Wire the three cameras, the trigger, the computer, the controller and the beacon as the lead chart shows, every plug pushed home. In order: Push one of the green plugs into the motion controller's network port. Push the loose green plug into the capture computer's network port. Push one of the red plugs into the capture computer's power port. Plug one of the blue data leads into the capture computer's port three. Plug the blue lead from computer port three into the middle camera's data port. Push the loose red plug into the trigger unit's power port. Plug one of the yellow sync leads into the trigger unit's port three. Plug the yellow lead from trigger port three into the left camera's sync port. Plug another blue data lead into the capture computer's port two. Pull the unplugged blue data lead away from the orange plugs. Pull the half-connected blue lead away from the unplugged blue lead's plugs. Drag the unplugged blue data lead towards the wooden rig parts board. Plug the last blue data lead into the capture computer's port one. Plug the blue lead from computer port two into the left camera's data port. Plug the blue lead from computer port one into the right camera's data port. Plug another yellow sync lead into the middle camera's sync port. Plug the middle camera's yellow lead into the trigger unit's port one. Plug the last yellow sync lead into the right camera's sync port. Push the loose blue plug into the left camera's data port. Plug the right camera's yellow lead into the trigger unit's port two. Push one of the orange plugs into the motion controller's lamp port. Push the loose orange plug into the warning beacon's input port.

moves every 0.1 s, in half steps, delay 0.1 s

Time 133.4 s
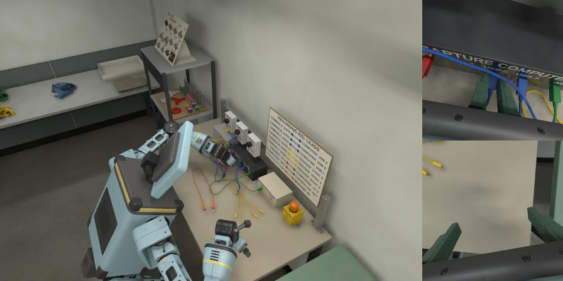C538 R518794429526594523566500425110e477766349 L530817589560575530544500410015e429758602

hold
L510502505
L504502505500500497500
L501500502500500500500
L497498500498500501500
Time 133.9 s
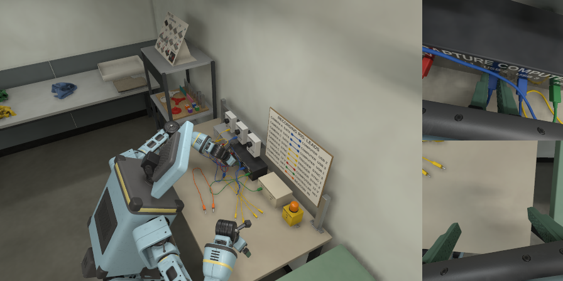C538 R518794429526594523566500425110e477766349 L530817589560574530544500410015e429758602

hold
hold
hold
L497500500501500502516
hold
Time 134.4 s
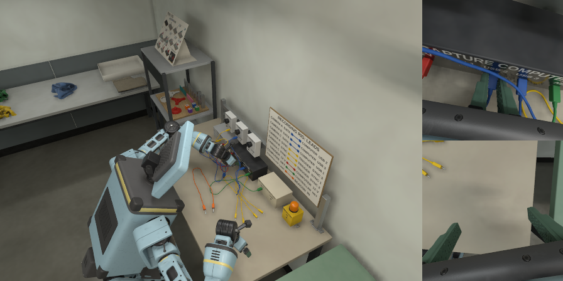C538 R518794429526594523566500425110e477766349 L530817589559575529544499410015e428758602

hold
hold
L495494497
L488486492
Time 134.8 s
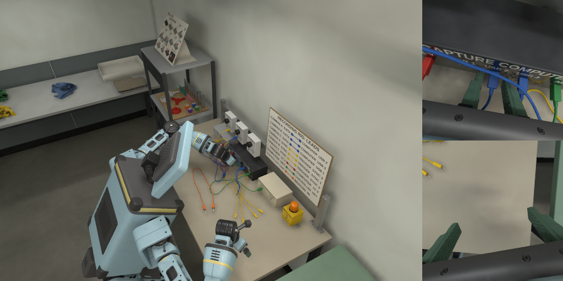C538 R518794429526594523566500425110e477766349 L529817589559575529544500410031e428758602

L477476488
L467468483
L469468485e477474509
L478476490
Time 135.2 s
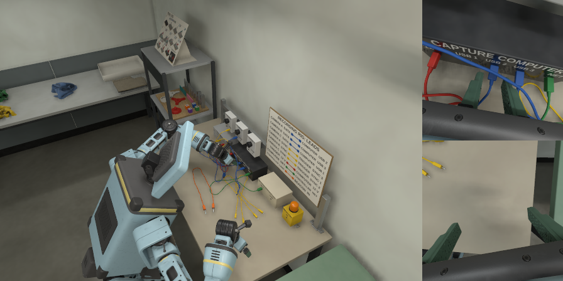C538 R518794429526594523566500425110e477766349 L524811585559575529544500410031e424754604

L488488495
hold
hold
hold
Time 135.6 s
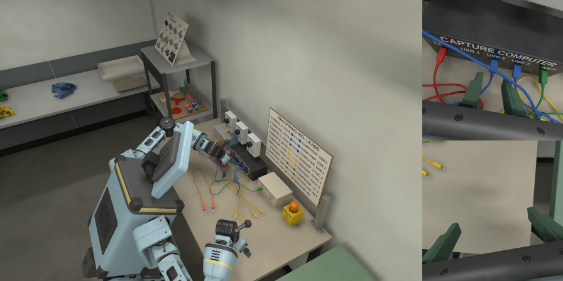C538 R518794429526594523566500425110e477766349 L521809585559575529544500410031e423753605

L486488496497500503529
L469474495494500508540
L452460493492502515540
L442456497488502523540
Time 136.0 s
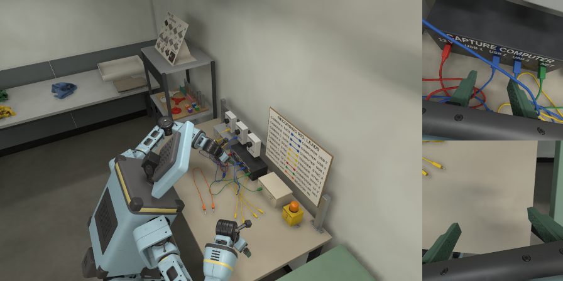C538 R518794429526594523566500425110e477766349 L516804584555580526544499410065e419750606

L447462508486500530535
L457474518486500533500
L464478523484500534500e495482497
L463480524482500534500e499486496
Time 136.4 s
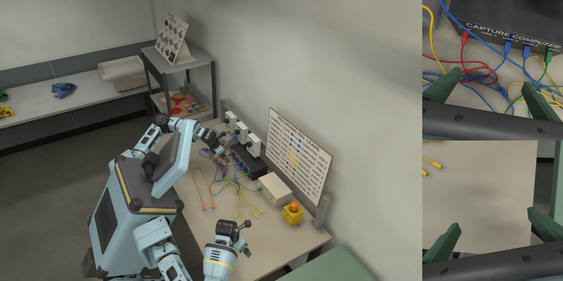C538 R518794429526594523566500425110e477766349 L506798587535592517544500410100e415745607

L464478523483500533500e503488495
L467482520486500530500
L478486514490500522500
L485492507493500514500
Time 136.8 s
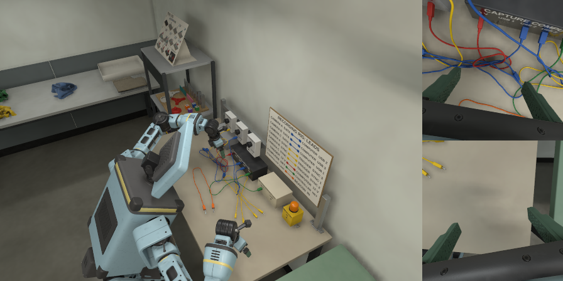C538 R518794429526594523566500425110e477766349 L499794591516598508543500410100e416744606

L493496504
hold
hold
hold
L485500492
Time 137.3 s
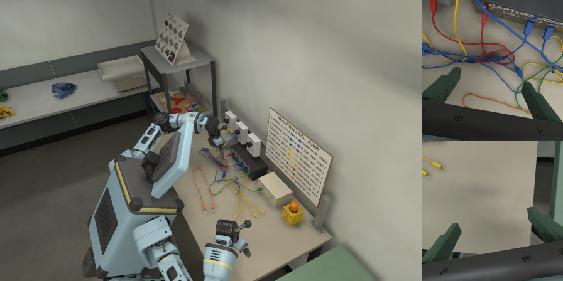C538 R518794429526594523566500425110e477766349 L498793591513599506543500410100e416744606

L469500485
L466498484
L474500488
L486500493
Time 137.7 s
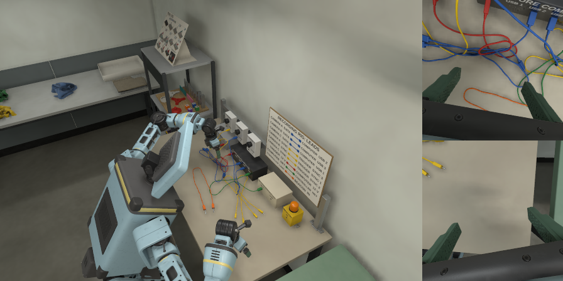C538 R518794429526594523566500425110e477766349 L492793588513599506543500410100e412744608

hold
hold
hold
B495500500
B483501499
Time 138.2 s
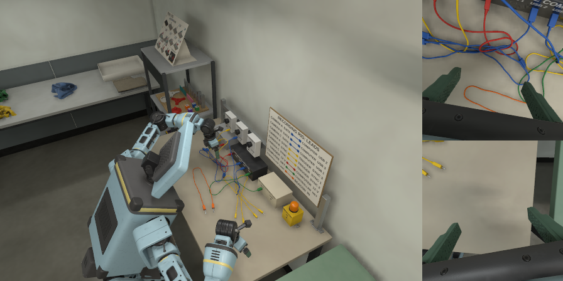C538 R518794429526594523566500425110e476766348 L491793588513599506543500410100e411744608

B469502499
B459503498
B460503498
B472502498
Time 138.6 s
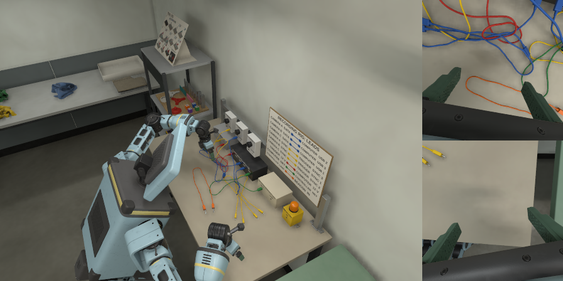C538 R505794423526594523566500425110e462766342 L479793582513599506543500410100e398744602

hold
hold
hold
hold
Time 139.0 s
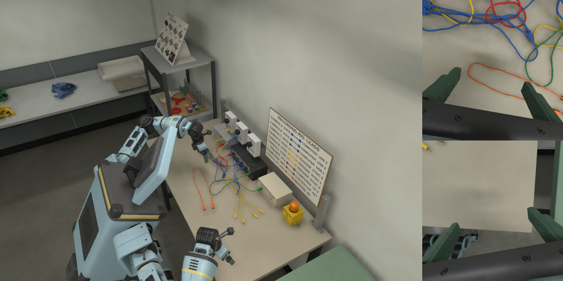C538 R501794421526594522565500424110e459766341 L475794580513599506543500410100e395744601

hold
hold
hold
hold
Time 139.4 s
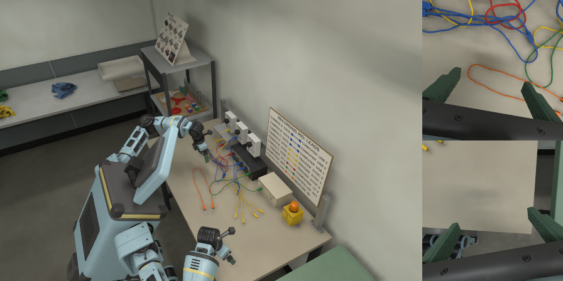C538 R501794421526594522565500424110e459766341 L475793580513599506543500410100e395744601

hold
L515498493500496500460
L531498487500492500460
L537508482498482501460
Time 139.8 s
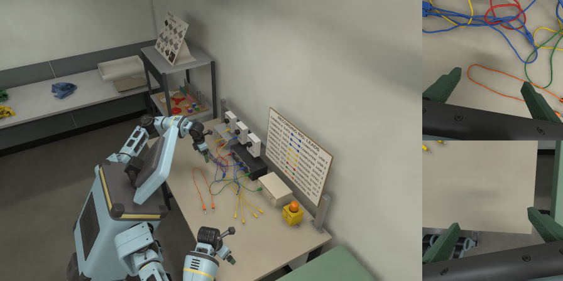C538 R501794421526594522565500424110e459766341 L477793579513599506545500410084e399743599

L534520484497472503460
L529532488497466503460
L525536489500462503470
L523536491500462503500
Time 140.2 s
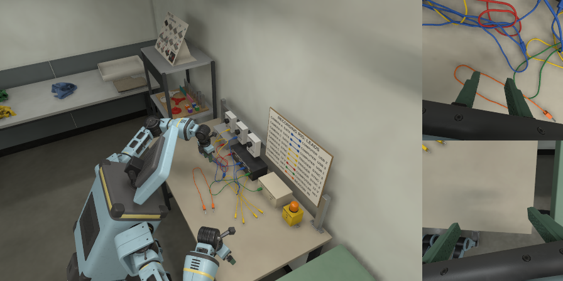C538 R501794421526594522565500424110e459766341 L484798576509599507562499422027e407745595

L522536489497464503500e530506483
L521536490497464503500
L523538491498464501500
L531548487498470501500
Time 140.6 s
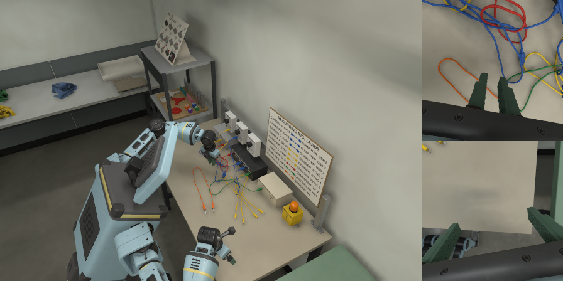C538 R501794421526594522565500424110e459766341 L489805574505600507581500442018e413747591

L537554482498476501500
L530544485498484501500
L519526492
L507510496
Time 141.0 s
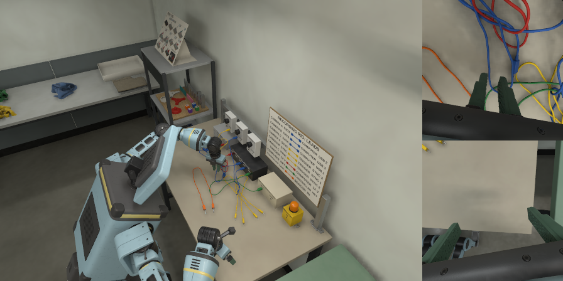C538 R501794421526594522565500424110e459766341 L496815571503600506590501456018e420753587

hold
hold
hold
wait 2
L503498500
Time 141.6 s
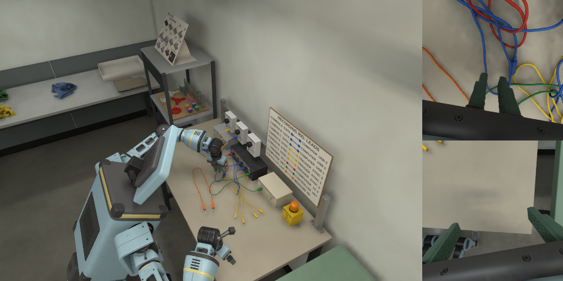C538 R501794421526594522565500424110e459766341 L496816571503600506589500455018e421753587

hold
hold
hold
L496508501500494500500
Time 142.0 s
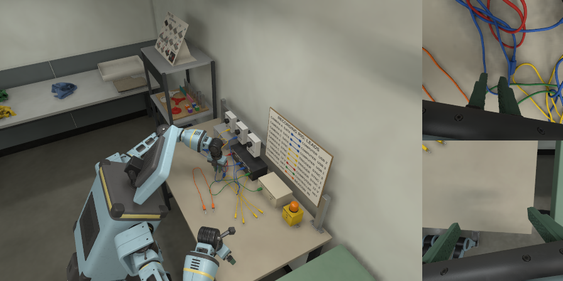C538 R501794421526594522565500424110e459766341 L496816571503600506589500455018e421753587

L493516501500486500500
L488524502499480498500
L487528503499476498500e491500508
L487528503500478500500e494502505
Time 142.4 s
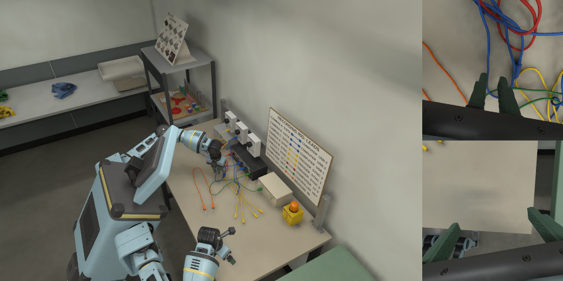C538 R501794421526594522565500424110e459766341 L495819571503600506594500466018e420754588

L491524502500484500500
L494524500500490500500
L498520501
L498520501
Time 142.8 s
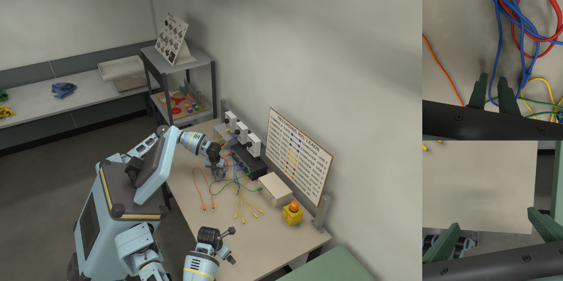C538 R501794421526594522565500424110e459766341 L493825571502600507597500476018e419756589

L500518500
L500510500
L500506500
L500506500500500500482
hold
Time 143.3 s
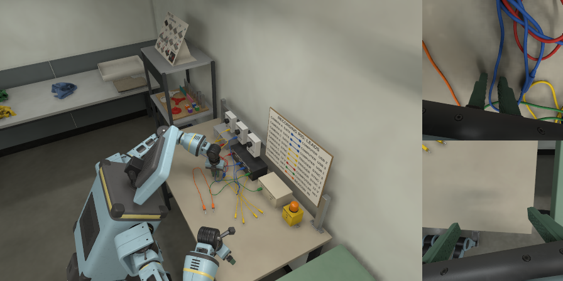C538 R501794421526594522565500424110e459766341 L493827572502600507597499476019e419757589

hold
hold
hold
hold
L503490500
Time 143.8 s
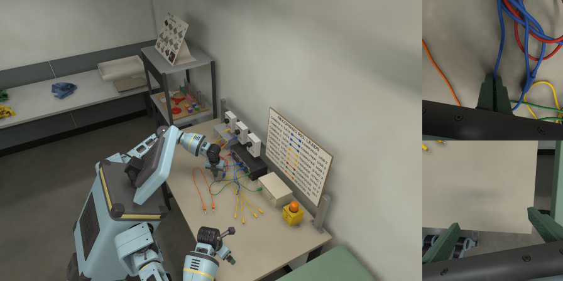C538 R501794421526594522565500424110e459766341 L493827572502600507597500476003e419757589

L500476500
L483460499
L461458494
L438466492e448468531
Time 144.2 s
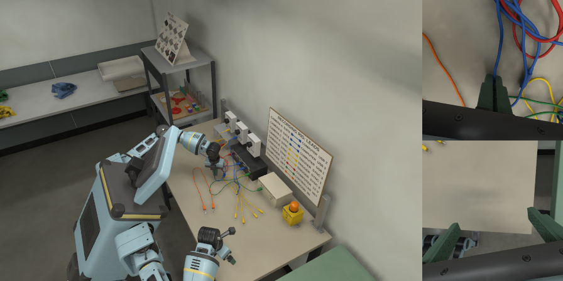C538 R501794421526594522565500424110e459766341 L490821571502600507597499476003e415753591

L421478491499500498500e436474539
L411484491e427480541
L410484493499500498500e425484538
L411482497497498497500
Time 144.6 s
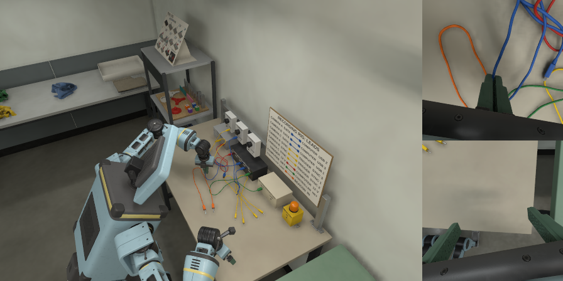C538 R501794421526594522565500424110e459766341 L473817570504600506597497476003e401748600

L415476504499496496500
L418470515498492494500
L422464522498490491500
L425460527497490490500
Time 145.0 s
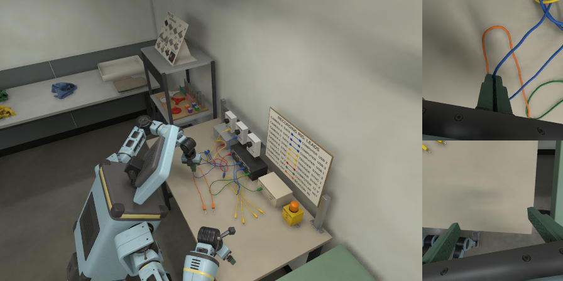C538 R501794421526594523565500424110e459766341 L455811572509599505598492480003e381748607

L429458531495488488500
L432456534497488487500e395534513
L433454536497488487500e399546507
L437452540498486486500e402542499
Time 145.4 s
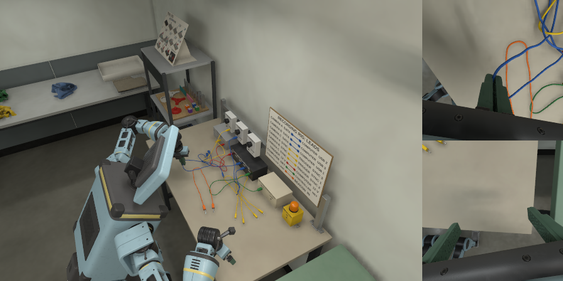C538 R501794421526594523565500424110e459766341 L440802578519598504598482488003e358755610

L444448545500486484500e410536493
L452442549501488483500
L460440552501488483500
L466436555503486482500
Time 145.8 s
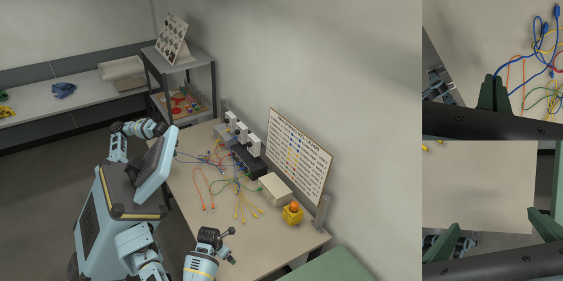C538 R501794421526594523565500424110e459766341 L429790588530595506595470498002e341761608

L467436557504486480500
L467436557503486479500
L465434558503486479500
L465434558504486480500
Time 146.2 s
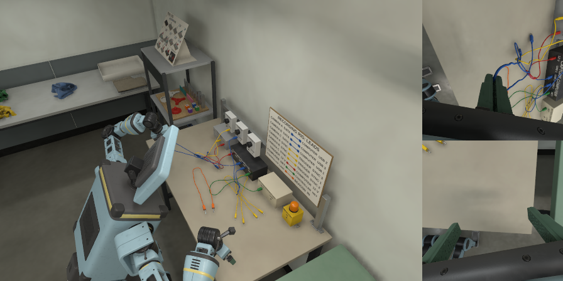C538 R501794421526594523565500424110e459766341 L422776600544589511589456506002e330766604

L467436557504486480500
Re500502500 L467438560506486482500e471506485
L465440564507484481500
L463446568510482484500
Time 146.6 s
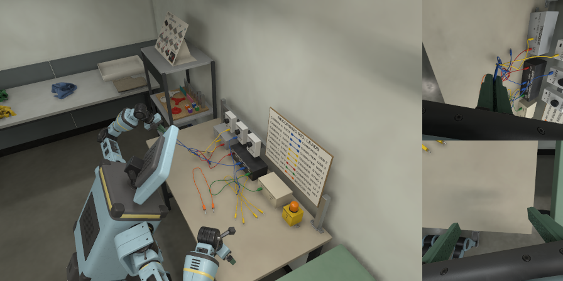C538 R501794421526594523565500424110e459766341 L415764611553583518582444513002e326767602

L463450568510480487500
L467464557505478490500
L476480536500478494500
L497508490492488499500
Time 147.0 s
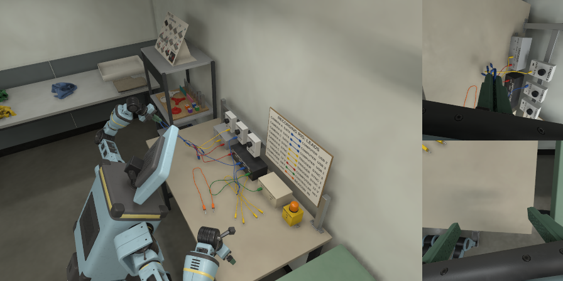C538 R501794421526594522565500424110e459766341 L408754625558576530573435521002e323768601

L517534446481500506500
L528550424478504508500
L529554423478506511500
L527556427480506514500
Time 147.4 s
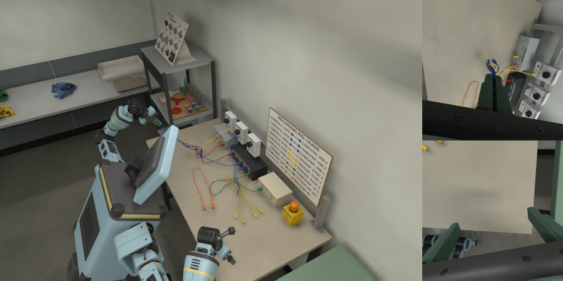C538 R501794421526594522565500424110e459766341 L411761615554581523575441531002e323767601

L527558430485504516500
L527560433486504517500
L527562433487504519500
L525562434487502519500
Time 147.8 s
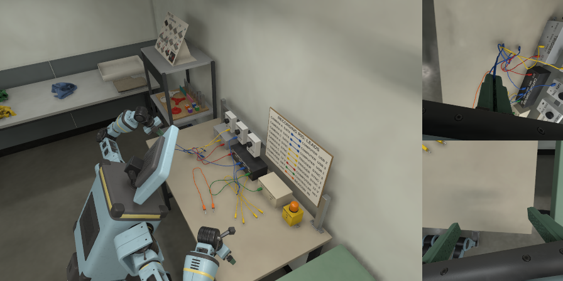C538 R501794421526594522565500424110e459766341 L415772602546588512581453534002e326766602

L524562435490502519500
L524564438491502521500
L523566441494502521500
L523568444497500521500
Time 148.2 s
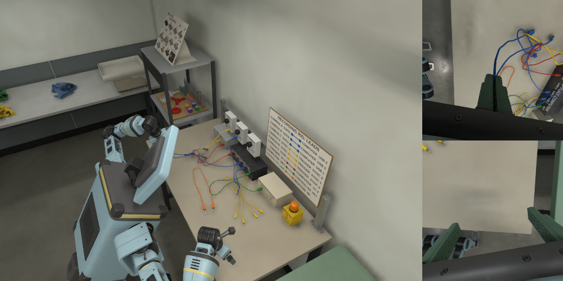C538 R501794421526594522565500424110e459766341 L421786588532594505588468536002e335764606

L523570447500500521500
L523572449501500523500e578498518
L521570451501500523500e581500515
L518568453501500520500e580504508
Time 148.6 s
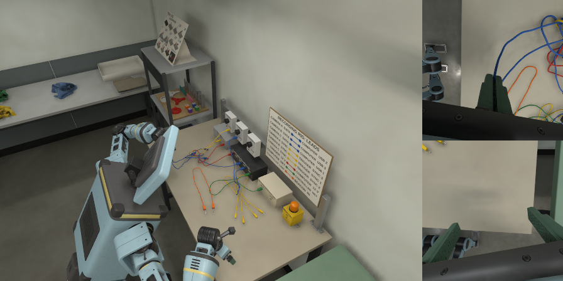C538 R501794421526594522565500424110e459765341 L426802575514599504592485536002e355764611

L515564461501502517500
L511554475500502513500
L505548488501500510500
L502546496501500507500
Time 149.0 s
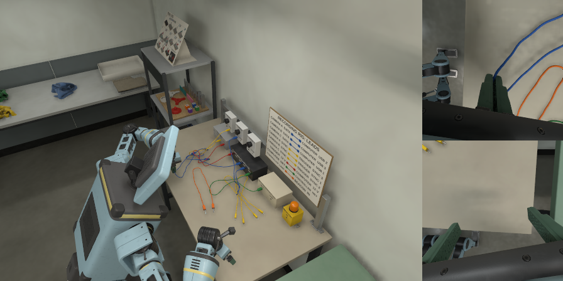C538 R501794421526594522565500424110e459766341 L429814569503600505593495536002e365766611

L500544497502500506500
L499538498
L500528500501500502500
L500516500
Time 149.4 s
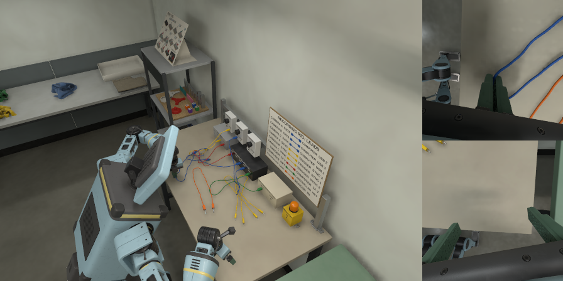C538 R501794421526594522565500424110e459766341 L429824568498600507593499536002e368770611

hold
L500500500
hold
L500500500500500500516
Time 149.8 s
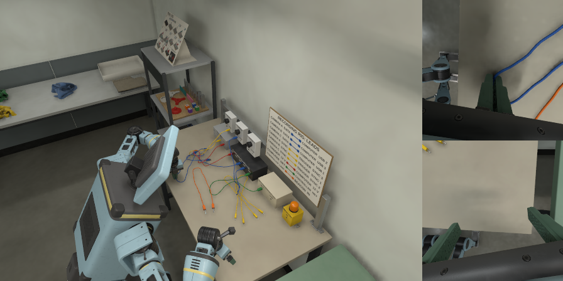C538 R501794421526594522565500424110e459766341 L429825568498600507593499536002e369770611

hold
L500500500
hold
hold
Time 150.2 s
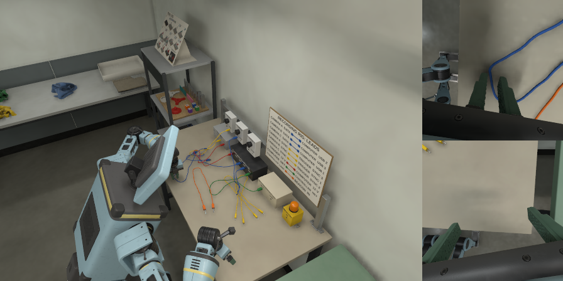C538 R501794421526594522565500424110e459766341 L429825568498600507593499536018e369771611

L508490501
L520480502
L530460501
L535442501e536474496
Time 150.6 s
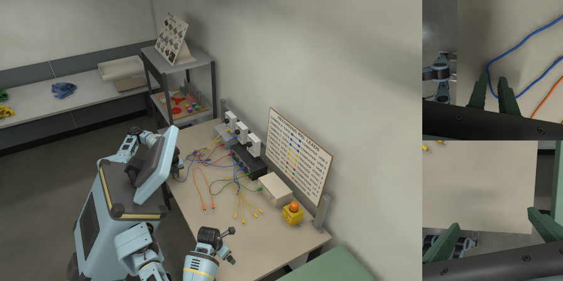C538 R501794421526594522565500424110e459766341 L431823568498600507593499536018e370770611

L535434501e533468496
L534438503e530472495
L525454502
L516472500
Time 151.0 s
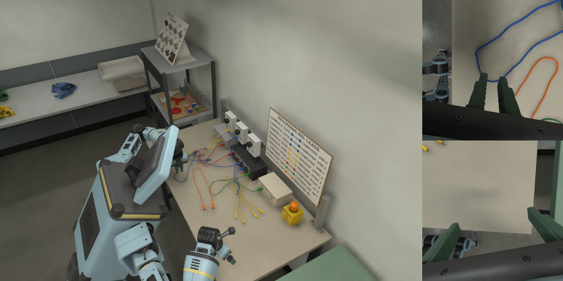C538 R501794421526594522565500424110e459766341 L439809569498600507593499536018e378763610

L508486501
hold
L500500500
hold
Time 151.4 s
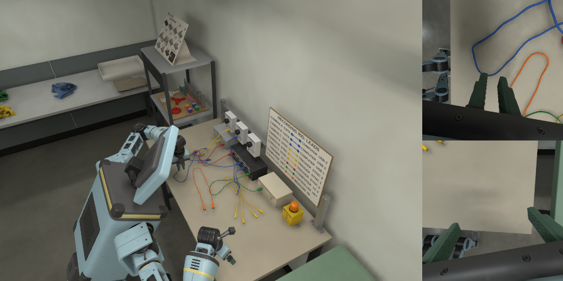C538 R501794421526594522565500424110e459766341 L440807569498600507593499536018e379763609

L500500500
L503500513500498500500
L508498528500496500500
L513498549498488501500
L517498567500480500500
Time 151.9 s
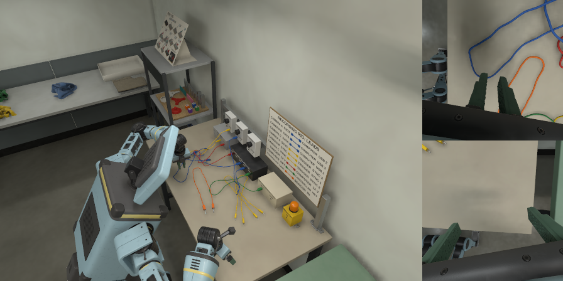C538 R501794421526594522565500424110e459766341 L442806574498600506592500540018e378763610

L518502571500472500500
L516506562500468500500
L514508556501464502500
L513508555503464500500
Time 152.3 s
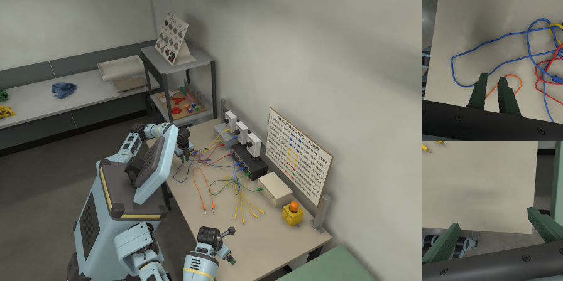C538 R501794421526594522565500424110e459766341 L446807588496600505580500560018e376764610

L514512556502466499500
L515516561502466499500e500498500
L517524564500472500500
L519532563500480500500
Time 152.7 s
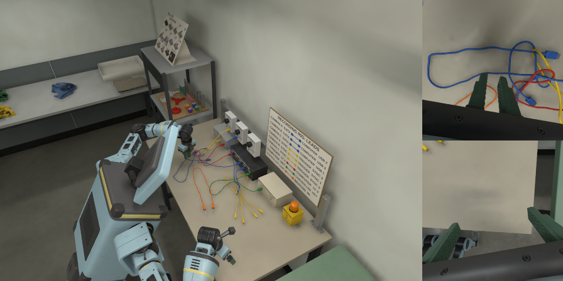C538 R501794421526594522565500424110e459766341 L449810599495600505565500576018e376765610

L513532549500488500500
L509520529502494499500
L505508512
hold
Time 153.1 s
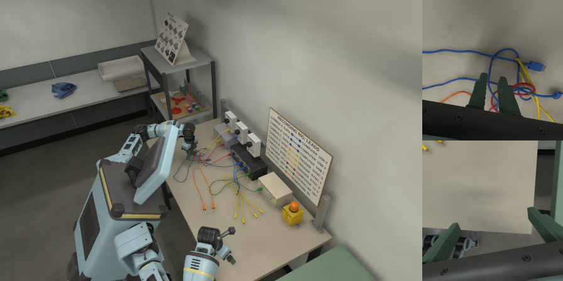C538 R501794421526594522565500424110e459766341 L451815608494600504559500581018e378766610

L500500500
hold
hold
L496510498500498500500
L492524496500494500500
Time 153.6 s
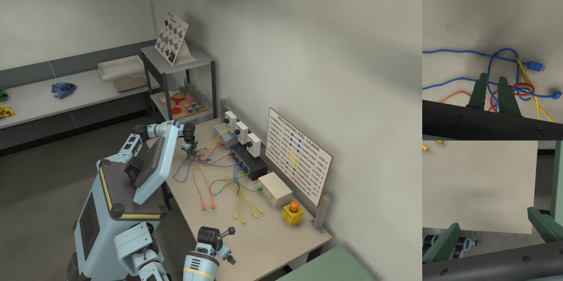C538 R501794421526594522565500424110e459766341 L451815608495600504559500581018e378766610

L490532495500494500500
L490532495500494500500
L493528498
L496524498500498500500
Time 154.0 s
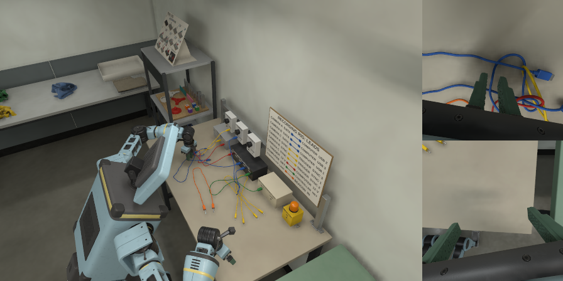C538 R501794421526594522565500424110e459766341 L449822607495600504555500583018e376769610

L499520498
L500518500
L501512502
hold
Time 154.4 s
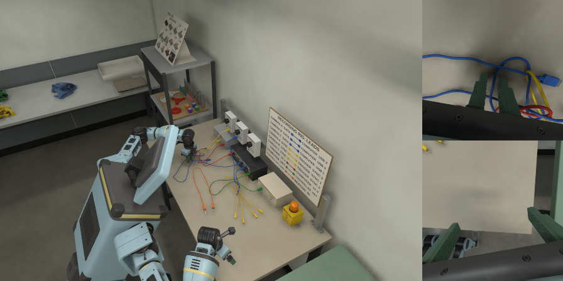C538 R501794421526594522565500424110e459766341 L449826607494600504555500584018e375770610

hold
L499500498500500500482
hold
L500500500
